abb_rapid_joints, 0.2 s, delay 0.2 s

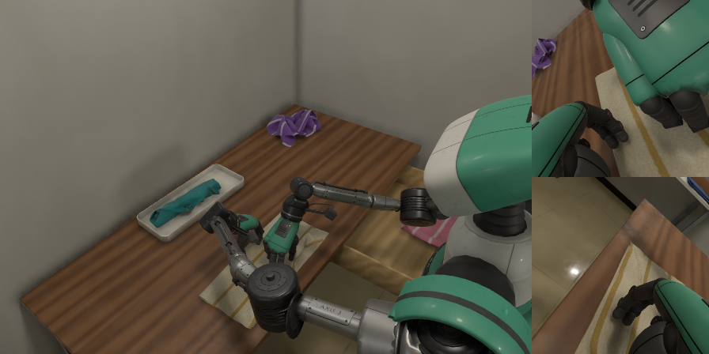R joints 44 19 -37 91 64 -84 -48, 486 -17 803, 0 -1 -100, 2 100 -1, 45, tips 15 17 124, 23 77 125, 6 77 125, -10 40 66, -22 39 59. L joints 85 9 -92 42 120 -60 -70, 608 -17 802, 1 0 -100, 1 100 0, 45, tips 15 -17 124, 24 -76 125, 6 -77 125, -10 -41 66, -21 -39 59. Torso joints 221. Base. Camera 76 610 1708, 46 -63 -62, -82 -57 -4
T_ROB_R: MoveAbsJ [43.8,18.9,-37.1,90.9,63.7,-84.5,-48.3], vmax, fine, tool0;
T_ROB_R: g_MoveTo 44.6;
T_ROB_R: Set_thumb [14.8,17.3,124.5];
T_ROB_R: Set_index [23.5,76.7,125.1];
T_ROB_R: Set_middle [6.4,77.0,125.0];
T_ROB_R: Set_ring [-9.8,40.4,65.9];
T_ROB_R: Set_little [-21.6,39.3,59.5];
T_ROB_L: MoveAbsJ [85.5,9.4,-91.8,42.1,119.6,-60.1,-70.5], vmax, fine, tool0;
T_ROB_L: g_MoveTo 44.5;
T_ROB_L: Set_thumb [14.6,-17.1,124.3];
T_ROB_L: Set_index [23.6,-76.5,125.2];
T_ROB_L: Set_middle [6.4,-76.8,125.3];
T_ROB_L: Set_ring [-9.9,-40.5,66.0];
T_ROB_L: Set_little [-21.5,-39.3,59.4];
Set_torso [221.4];
Set_base [0.0,0.0,0.0];

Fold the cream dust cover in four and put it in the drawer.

T_ROB_R: MoveAbsJ [43.6,18.8,-37.1,90.7,63.6,-84.2,-48.5], vmax, fine, tool0;
T_ROB_R: g_MoveTo 44.9;
T_ROB_R: Set_thumb [14.9,17.2,124.4];
T_ROB_R: Set_index [23.4,76.8,125.0];
T_ROB_R: Set_middle [6.3,77.4,124.9];
T_ROB_R: Set_ring [-9.9,40.4,66.0];
T_ROB_R: Set_little [-21.5,39.3,59.5];
T_ROB_L: MoveAbsJ [85.4,9.3,-91.8,41.9,119.5,-60.1,-70.6], vmax, fine, tool0;
T_ROB_L: g_MoveTo 44.7;
T_ROB_L: Set_thumb [14.7,-17.0,124.3];
T_ROB_L: Set_index [23.5,-76.3,125.2];
T_ROB_L: Set_middle [6.3,-76.7,125.2];
T_ROB_L: Set_ring [-9.9,-40.5,66.1];
T_ROB_L: Set_little [-21.2,-38.7,59.0];
Set_base [-0.1,0.1,0.0];
